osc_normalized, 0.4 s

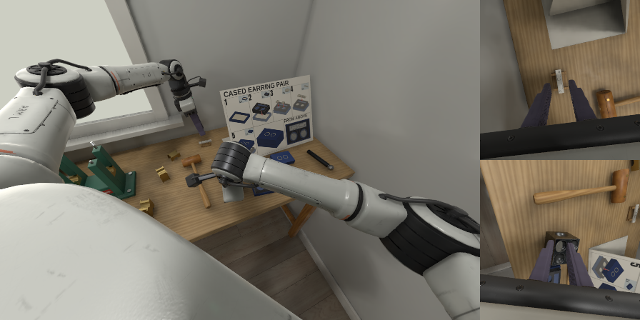R 390 221 77, 34 27 -90, 71 56 44, 26. L 569 487 89, 16 -14 -98, -65 -76 0, 35. Base. Head 30 47. Camera 139 39 527, 59 34 -73, 50 -87 0

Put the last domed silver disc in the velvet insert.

[0.000, 0.000, 0.000, 0.000, 0.000, 0.000, 0.72, 0.000, 0.000, 0.000, 0.000, 0.000, 0.000, 0.45, 0.000, 0.000, 0.000, 0.000, 0.000]
